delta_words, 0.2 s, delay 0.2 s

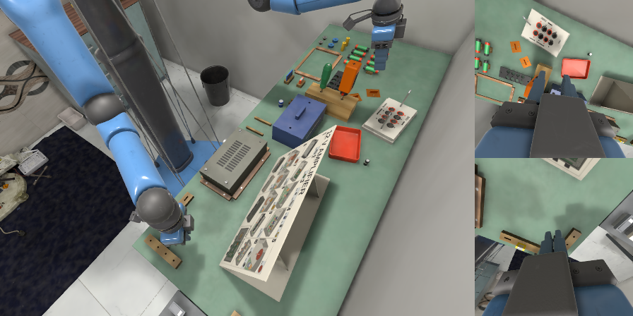R -214 689 201, 0 100 1, 7 1 -100, 8. L 379 493 638, 25 97 -7, -42 5 -90, 34. Base. Camera 780, -8 83 55, 100 9 0

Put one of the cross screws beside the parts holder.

R left 39 down 24 near 52 tipaway 0 close 8 L right 8 up 4 near 16 cw 17 tipleft 2 B500500500
